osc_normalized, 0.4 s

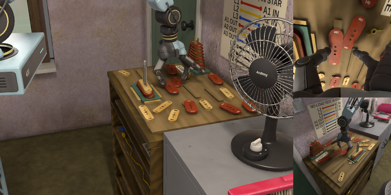R 651 415 50, 10 3 -99, 95 29 10, 66, tips 0 -46 173, 30 125 157, 0 43 174, -30 125 157. Camera 443 -1026 642, 6 90 -42, 100 -7 -1

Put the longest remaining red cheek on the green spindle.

[-0.064, -0.056, -0.019, -0.010, 0.052, -0.076, 0.34, 0.000, 0.023, -0.036, 0.000, 0.000, 0.000, 0.000, -0.044, -0.060, 0.000, 0.000, 0.000]
